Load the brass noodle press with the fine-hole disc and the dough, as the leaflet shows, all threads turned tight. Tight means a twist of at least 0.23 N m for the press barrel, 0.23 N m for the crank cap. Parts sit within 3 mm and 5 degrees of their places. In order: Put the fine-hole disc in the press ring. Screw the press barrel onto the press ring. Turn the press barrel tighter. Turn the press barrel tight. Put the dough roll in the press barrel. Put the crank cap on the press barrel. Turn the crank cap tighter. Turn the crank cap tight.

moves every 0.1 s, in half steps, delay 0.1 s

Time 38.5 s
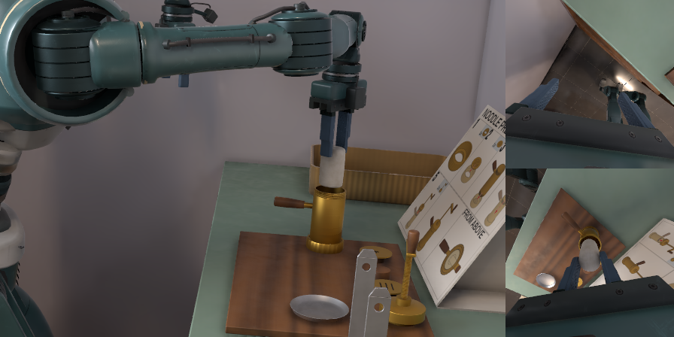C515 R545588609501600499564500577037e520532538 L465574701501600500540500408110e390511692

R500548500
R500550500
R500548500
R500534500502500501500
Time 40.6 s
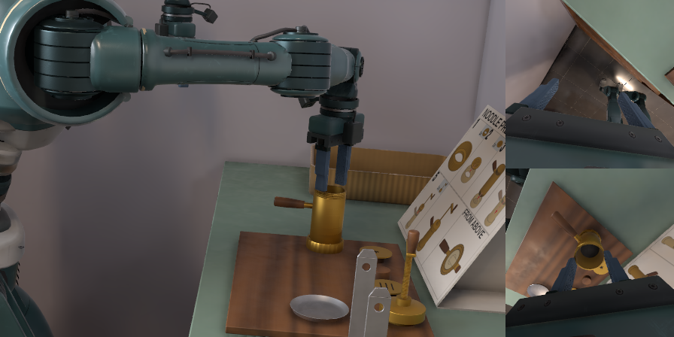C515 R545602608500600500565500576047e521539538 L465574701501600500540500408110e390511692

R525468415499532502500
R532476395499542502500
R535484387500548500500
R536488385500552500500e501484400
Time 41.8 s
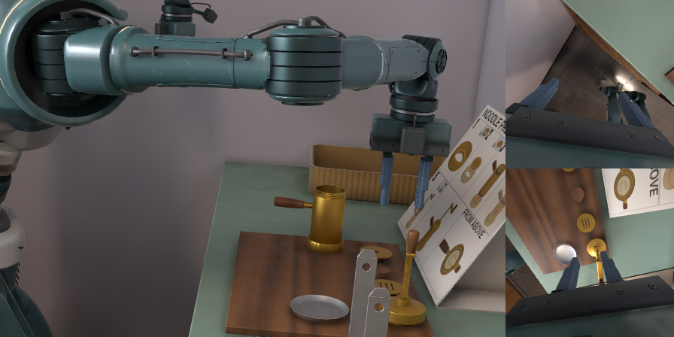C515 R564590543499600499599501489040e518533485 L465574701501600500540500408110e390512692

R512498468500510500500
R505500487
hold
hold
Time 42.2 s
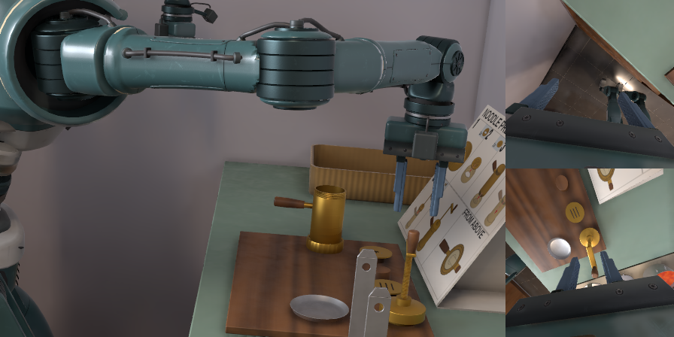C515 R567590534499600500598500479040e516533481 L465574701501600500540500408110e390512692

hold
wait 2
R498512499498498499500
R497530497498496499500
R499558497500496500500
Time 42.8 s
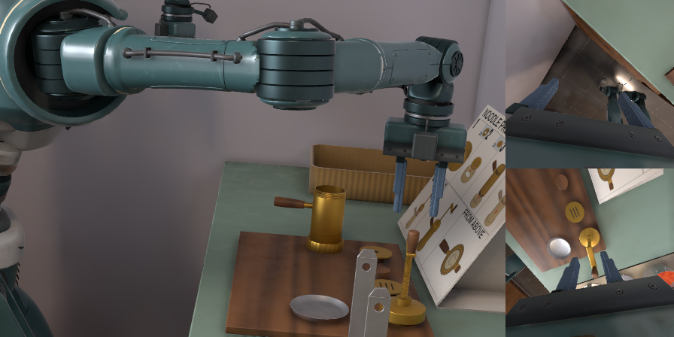C515 R567591534500600499598500480040e516534481 L464574701501600500540500408110e390511692

R501582498
R500590500e502526505
R500586500e505524510
R500572500
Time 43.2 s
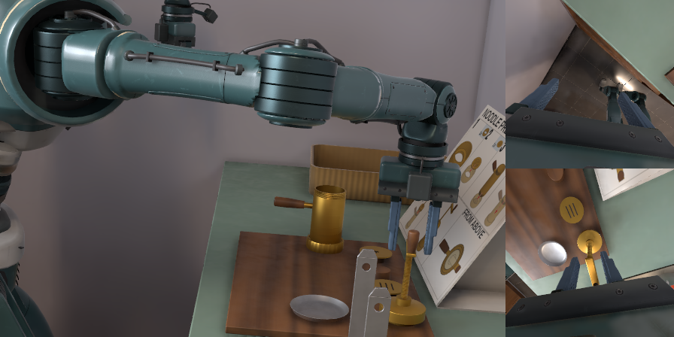C515 R567607534500600499598500482040e516539481 L465574701501600500540500408110e390511692

R500556500501500498494
R500536500
R500522500
hold
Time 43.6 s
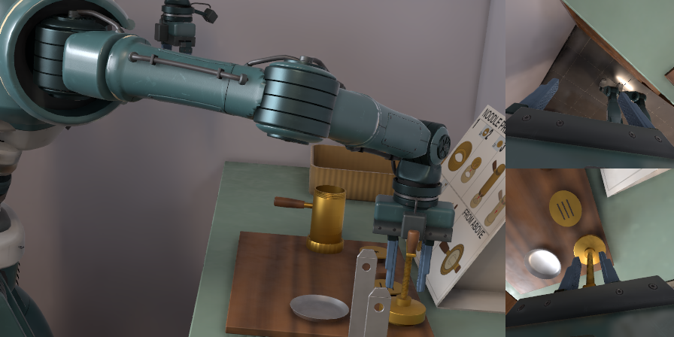C515 R567619534500600499598499482034e517543483 L465574701501600500540500408110e390511692

hold
R500500500500500500466
hold
hold
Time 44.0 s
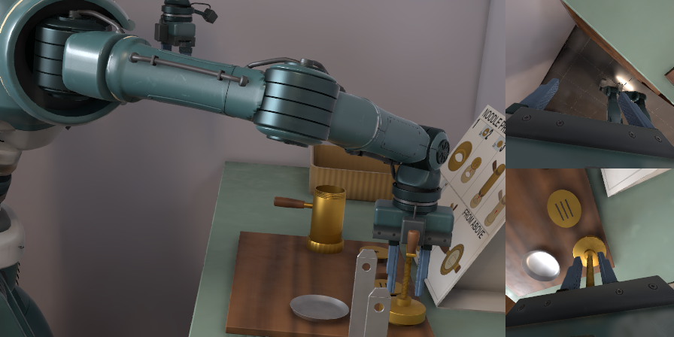C515 R567621534501600499598499482025e517544483 L465574701501600500540500408110e390511692

hold
hold
hold
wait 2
R499484502500498500500
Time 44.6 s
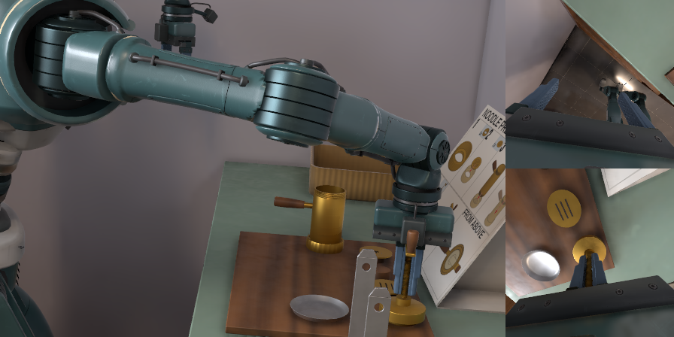C515 R567621534500600499598499482009e517544483 L465574701501600500540500408110e390511692

R497464508500492500500
R489444536500476500500
R479434569500458500500
R472436592500446500500
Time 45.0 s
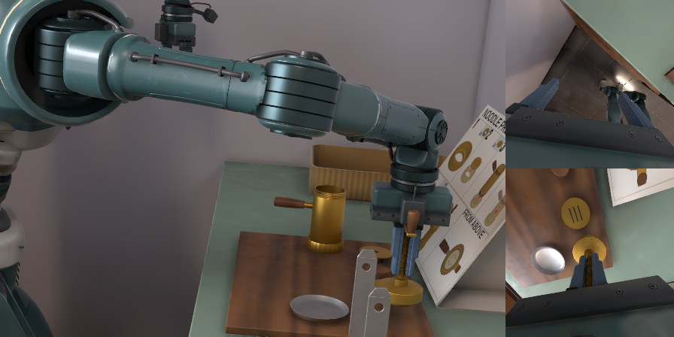C515 R564611542500600499600500500009e518541485 L465574701501600500540500408110e390511692

R469444602500440500500
R468450603500434500500
R468452603500432500500e517474575
R469454602500432500500
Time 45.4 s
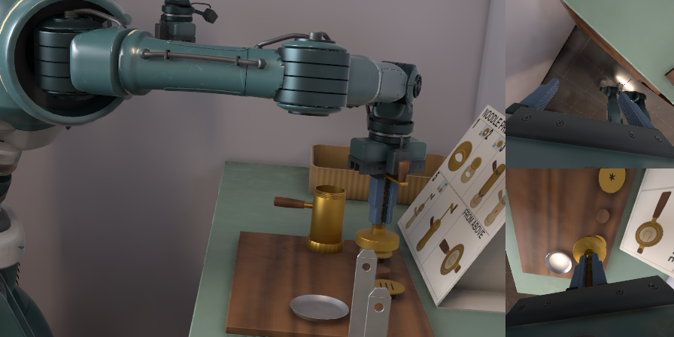C515 R559601562500600499591501542009e521538496 L465574701501600500540500408110e390511692

R469454602500432500500
R469454602501432498500
R471456602501432498500
R470458604500434500500
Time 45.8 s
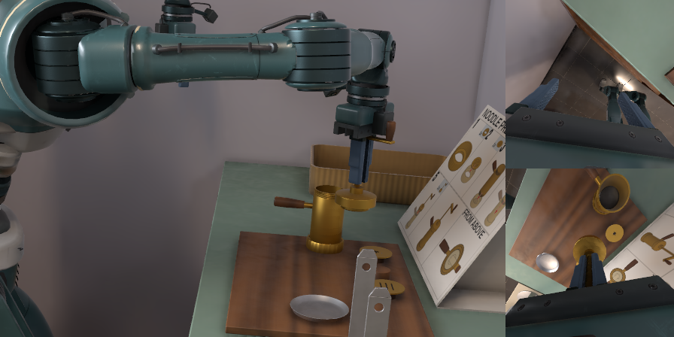C515 R552591584500600499558501582009e524533513 L465574701501600500540500408110e390512692

R468466603500440500500
R472488588501452498500
R480510567501464498500
R490522539500476500500
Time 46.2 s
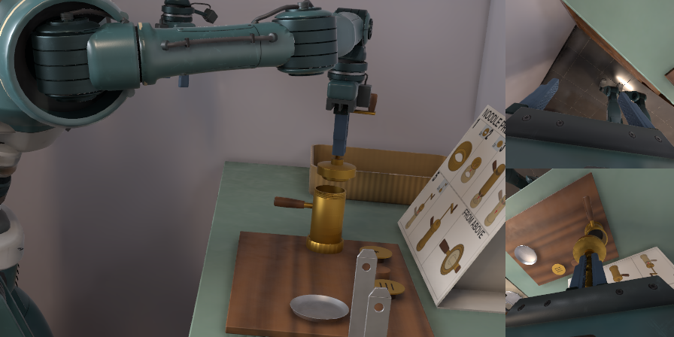C515 R546587605500600499520501598009e521531534 L464574701501600500540500408110e390512692

R496522516500486500500
R499512502
hold
R501498498500500500500
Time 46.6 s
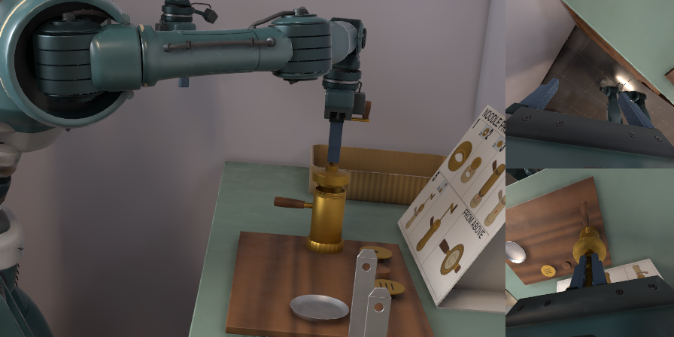C515 R545591609500600499511501599009e520534539 L465574701501600500540500408110e390512692

hold
hold
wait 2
R500502500
R500508500
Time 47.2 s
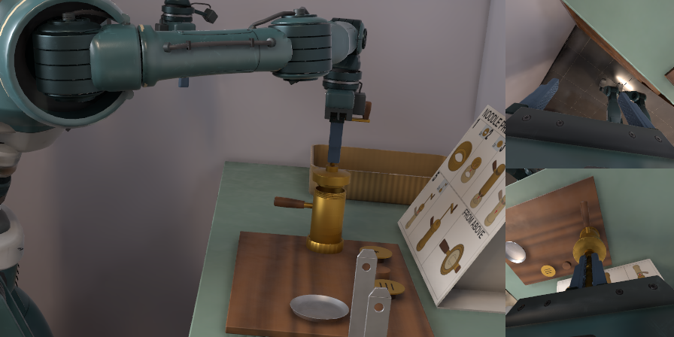C515 R545591609500600499511501599009e520534539 L465574701501600500540500408110e390512692

R498516499
R498520499
R500522500
R499520502
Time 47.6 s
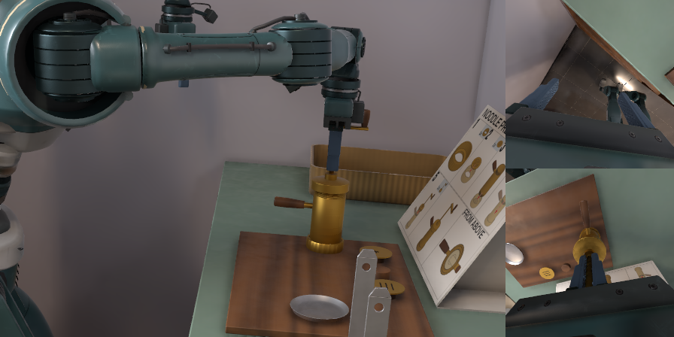C515 R545595609500600499511501599009e520536539 L465574701501600500540500408110e390512692

R499514502
R498510499
hold
hold
hold
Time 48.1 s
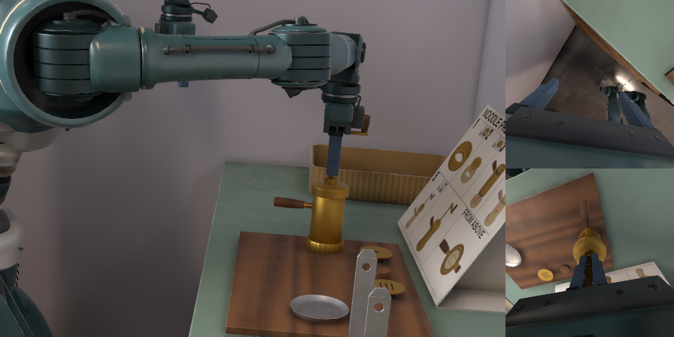C515 R545597609500600499511501599009e520537539 L464574701501600500540500408110e390512692

R497510501501518498500
R497512501501542498500
R497512501500572500500
R497512501500598500500
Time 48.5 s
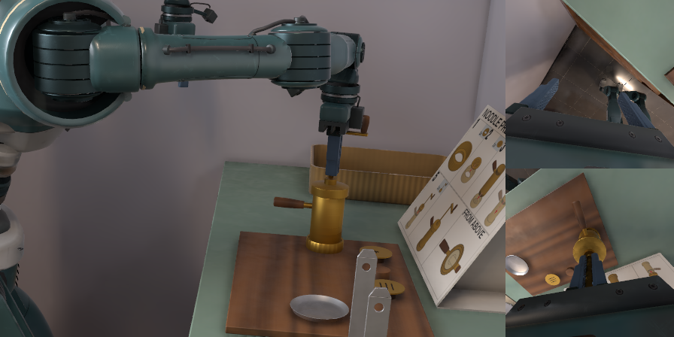C515 R545597609500600499532501595009e520537539 L464574701501600500540500408110e390512692

R496512500501610498500
R496512500501612498500
R496512500500610500500
R497512501502602501500
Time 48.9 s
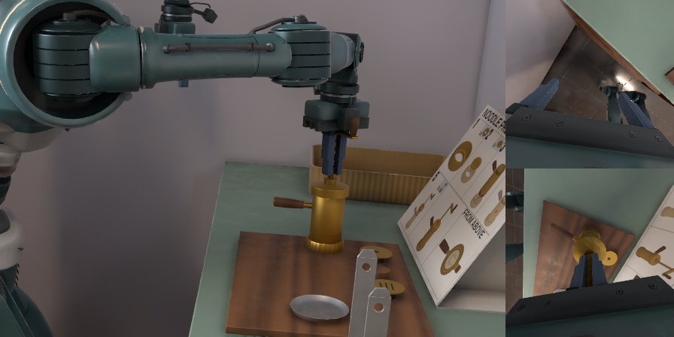C515 R545597608501600499591500541009e520536539 L464574701501600500540500408110e390512692

R497512501500576500500
R497514501500548500521
R497514501500524500500
hold
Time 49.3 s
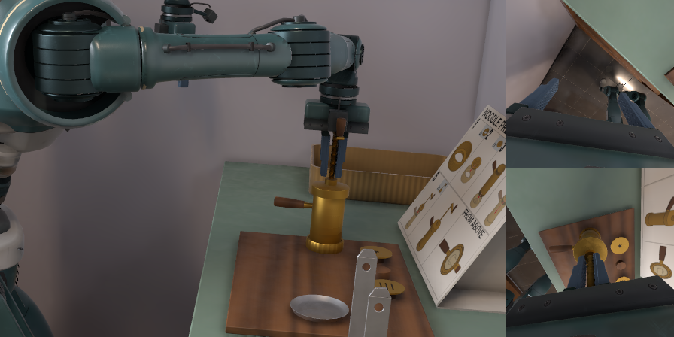C515 R544598609500600499600500493019e520536539 L464574701501600500540500408110e390512692

R500506500500502500500
R500502500
R500482500
R500452500500500500514
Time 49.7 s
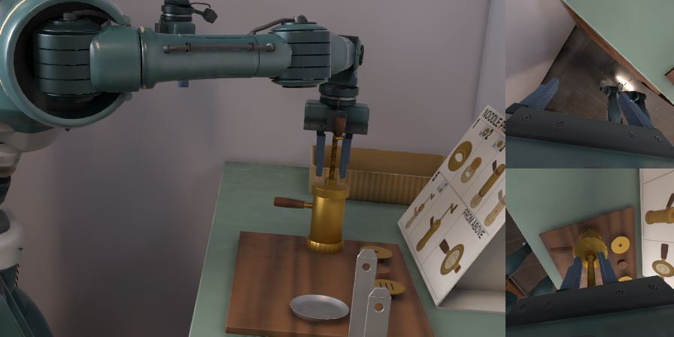C515 R544598609500600499600500491030e520536539 L464574701501600500540500408110e390512692

R498410499
R499386497498490499500
R500412500498452499500
R499454502500410500500
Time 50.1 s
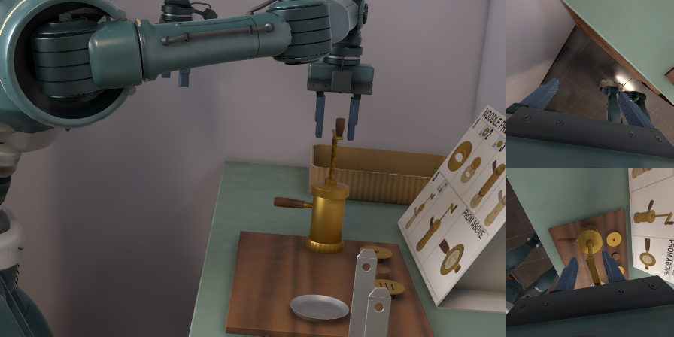C515 R544578609500600499600500499044e519528539 L464574701501600500540500408110e390512692

R500484500500388500500
R501496498498384499500
R500500500498384499500
R500502500499384502500
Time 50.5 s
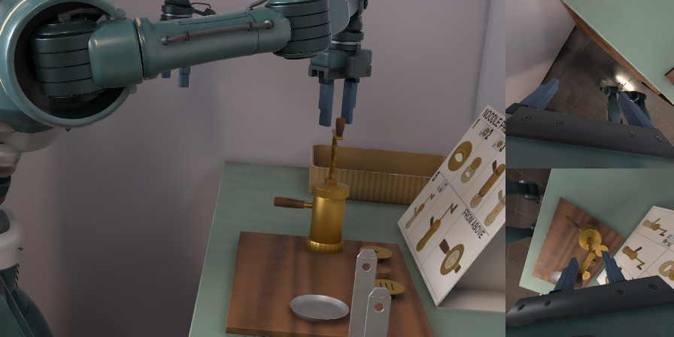C515 R544574609501600499568500573044e519526539 L465574701501600500540500408110e390512692

R500502500499382502500
R500500500500382500500
R500500500500384500500e501496498
R500500500498384499500
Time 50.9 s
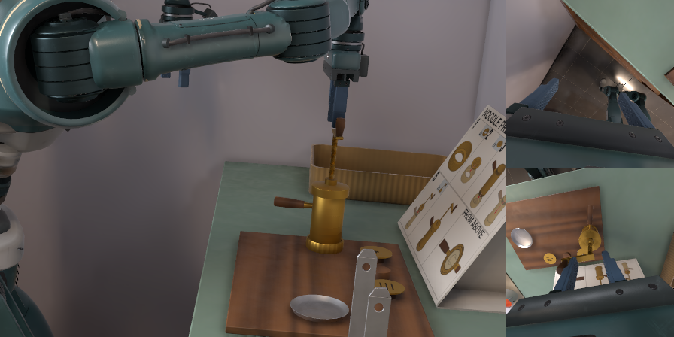C515 R544574609500600499486500599044e519527539 L465574701501600500540500408110e390512692

R500500500498382499500
R500500500500382500500
R500500500500384500500
R500500500500384500500
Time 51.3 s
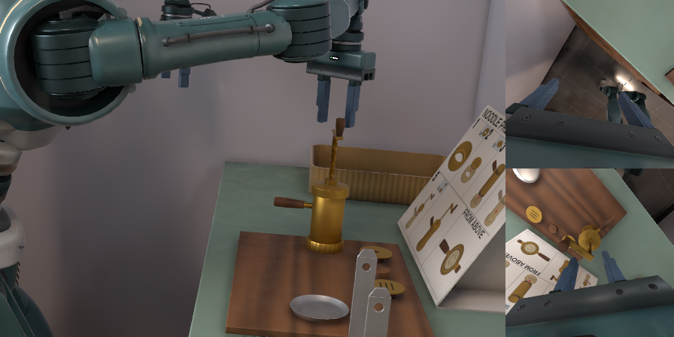C515 R544574609500600499414501552044e519527539 L465574701501600500540500408110e390511692

R500500500499382502500
R500500500499382502500
R500500500500384500500
R500500500498384499500
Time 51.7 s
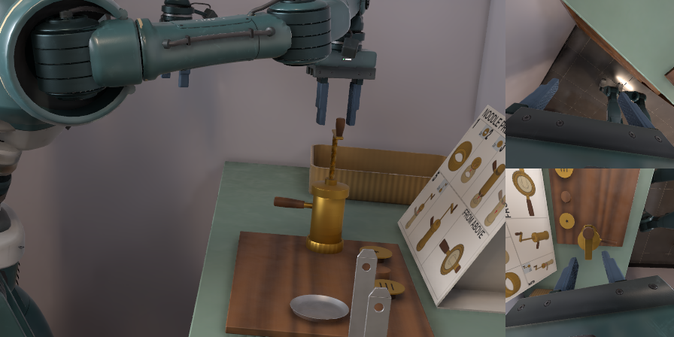C515 R544574609499600499406499466044e519528539 L465574701501600500540500408110e390511692

R500500500498384499500
R500500500500382500500
R500500500500382500500
R500500500500384500500
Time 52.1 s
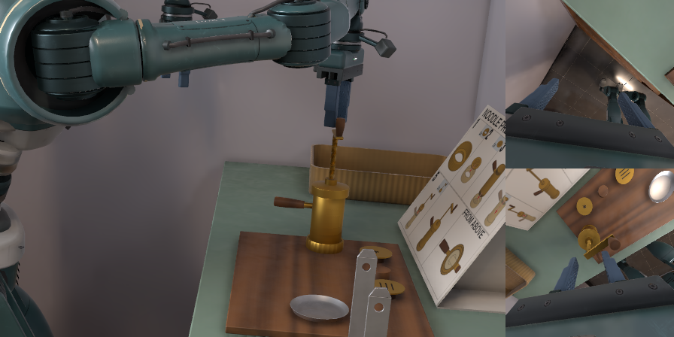C515 R544574608500600499467499406044e519529539 L465574701501600500540500408110e390511692

R500500500497384501500
R500500500497384501500
R500500500500384500500
R500504500500390500500
